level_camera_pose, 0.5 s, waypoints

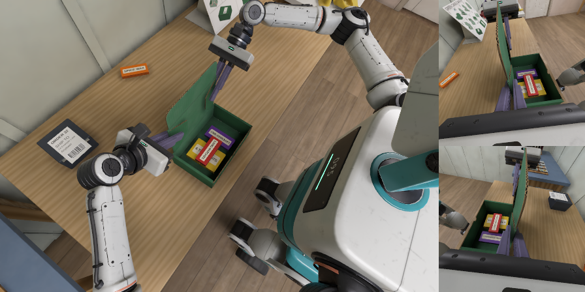R 20 567 414, -41 65 -64, -84 0 54, 8. L -75 568 272, 43 65 63, 83 0 -56, 7. Base. Camera 743, 8 92 39, 100 -9 0
R505642353459565436416500554008 L481642318543565563583500444007 B500500500

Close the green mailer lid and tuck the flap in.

R505642353458565436416500555007 L481641317542564564583500445025
